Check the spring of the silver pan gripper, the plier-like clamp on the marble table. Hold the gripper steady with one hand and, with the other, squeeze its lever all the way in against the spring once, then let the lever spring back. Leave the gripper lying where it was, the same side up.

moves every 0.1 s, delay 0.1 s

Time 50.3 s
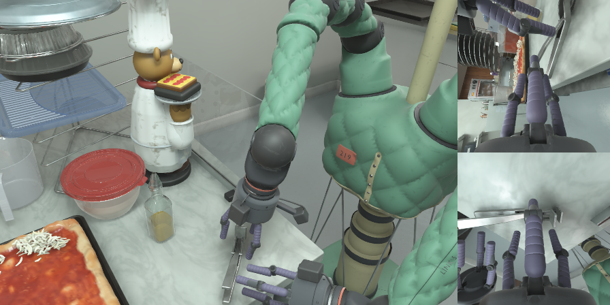C534 R511644387481598505466489593066e550542458 L513648360413516547542572554036e610571366

R497452507
R498466506
R499482504
hold
hold
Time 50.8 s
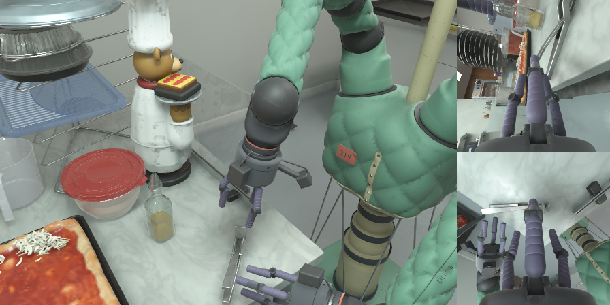C534 R510628389481598505466489593066e551534462 L513649360413514547541573554036e610572366

hold
L496498503
L491498505
L483499508
L478499510
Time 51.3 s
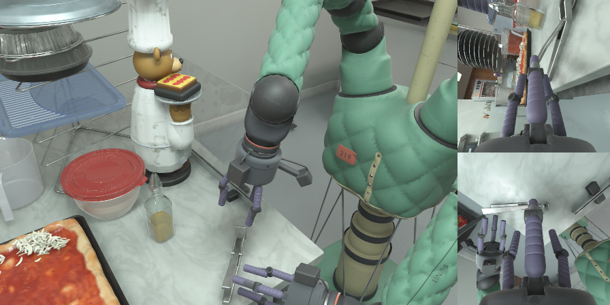C534 R510628389481598505466489593066e551534462 L510649361413514547541573554036e608573367

L480500510
L486499508
L493499504500500500500
hold
L500498502
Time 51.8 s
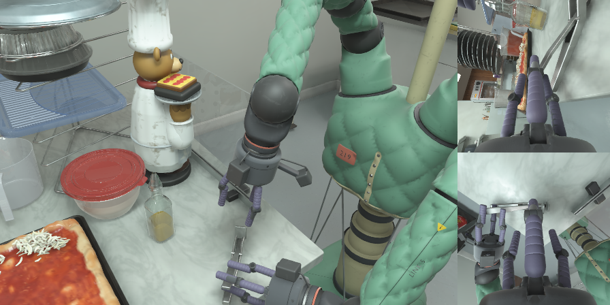C534 R510628389481598505466489593066e551534462 L503649363413514547542573554036e604575369

L501498502500500500464
hold
hold
hold
hold
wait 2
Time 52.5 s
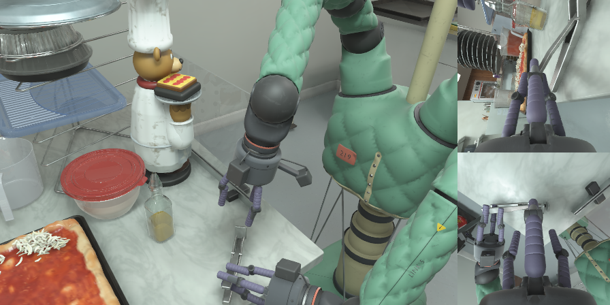C534 R510628389481598505466489593066e551534462 L503649364413514547542573555016e604574369

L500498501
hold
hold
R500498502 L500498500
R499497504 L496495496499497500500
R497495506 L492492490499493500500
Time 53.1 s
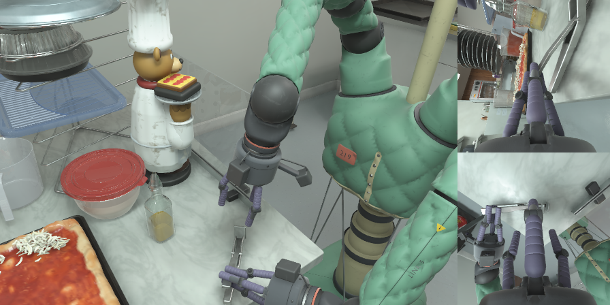C534 R510628389481598505466489593066e551534462 L503649363413514548542572555011e604575369

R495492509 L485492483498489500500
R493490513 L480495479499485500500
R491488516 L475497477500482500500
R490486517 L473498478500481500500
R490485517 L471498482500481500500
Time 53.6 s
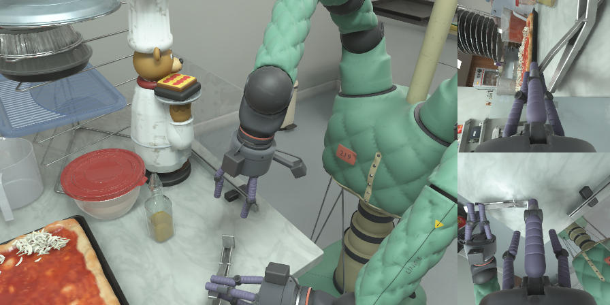C534 R507624393481598505466489593066e550530467 L495647354405514529530573562013e602574371

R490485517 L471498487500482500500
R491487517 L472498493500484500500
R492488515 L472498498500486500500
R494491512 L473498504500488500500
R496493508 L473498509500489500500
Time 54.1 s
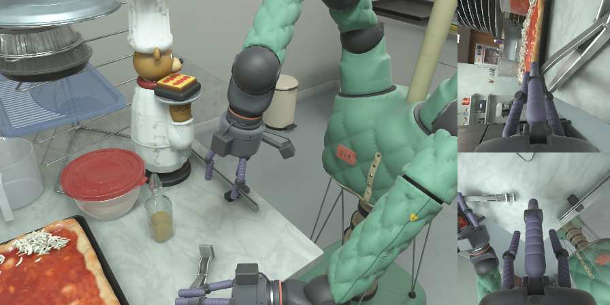C534 R503619400481598505466489593066e548526472 L482647349401514505514573567013e594575377

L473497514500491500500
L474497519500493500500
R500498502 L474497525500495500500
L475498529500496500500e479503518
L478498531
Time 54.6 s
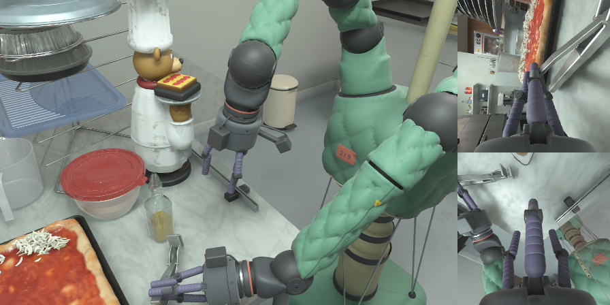C534 R502618401481598505466489593066e548526473 L469647357401514493506573568011e586576385

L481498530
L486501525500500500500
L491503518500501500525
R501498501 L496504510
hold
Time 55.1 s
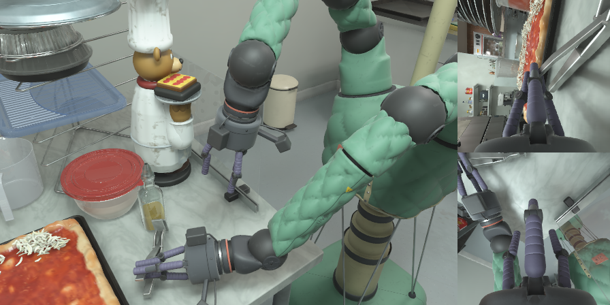C534 R502618401481598505466489593066e548526473 L462649367401515492505573568010e581577390

hold
hold
hold
L502498502
L510497503
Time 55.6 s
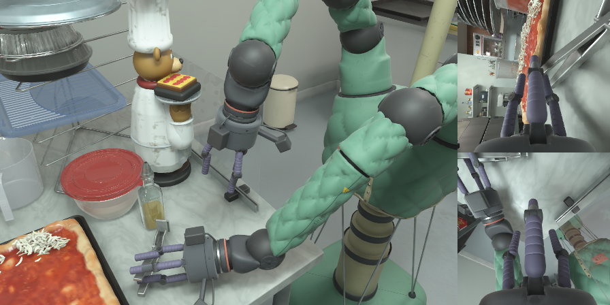C534 R502618401481598505466489593066e548526473 L461649368401514493506573568036e581577390

L521496505
L535492507
L544488508
L548477505
L547469501
